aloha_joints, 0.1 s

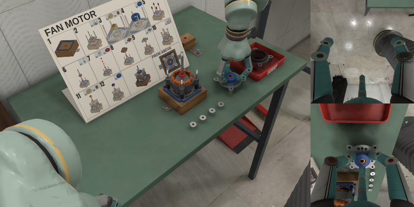R joints 97 64 -107 110 -119 93 76, 442 -364 51, 0 0 -100, -51 86 0, 34, tips 0 -26 146, 22 12 147, -21 12 147. L joints 114 43 -104 85 -112 115 -88, 539 289 231, 0 0 -100, 0 -100 0, 142, tips 0 82 147, 71 -41 147, -71 -41 147. Torso joints 350. Base. Camera 377 362 676, 29 -63 -72, -93 -35 -7
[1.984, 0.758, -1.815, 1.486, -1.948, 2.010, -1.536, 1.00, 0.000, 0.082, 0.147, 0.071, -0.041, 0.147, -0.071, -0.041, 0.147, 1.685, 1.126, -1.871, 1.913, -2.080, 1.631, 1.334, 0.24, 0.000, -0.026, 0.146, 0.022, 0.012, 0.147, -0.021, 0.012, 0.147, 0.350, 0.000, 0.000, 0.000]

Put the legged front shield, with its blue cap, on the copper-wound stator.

[1.984, 0.758, -1.815, 1.486, -1.948, 2.010, -1.536, 1.00, 0.000, 0.082, 0.147, 0.071, -0.041, 0.147, -0.071, -0.041, 0.147, 1.812, 1.111, -1.869, 1.905, -2.039, 1.754, 1.272, 0.13, 0.000, -0.016, 0.143, 0.009, 0.005, 0.141, -0.009, 0.006, 0.141, 0.350, 0.000, 0.000, 0.000]
